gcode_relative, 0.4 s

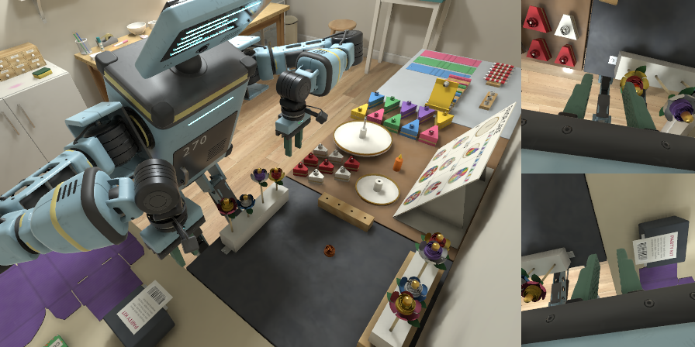R 380 -313 254, 1 0 -100, 0 -100 0, 24. L 323 153 209, 0 0 -100, -1 -100 0, 40. Base. Camera 763 -462 819, -50 53 -68, 76 64 -7

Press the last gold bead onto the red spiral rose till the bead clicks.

T1 G91 G1 X0.1 Y0.5 Z-0.2 A0.1 B0.4 C0.0 S23.7
T2 G91 G1 X36.4 Y85.0 Z25.5
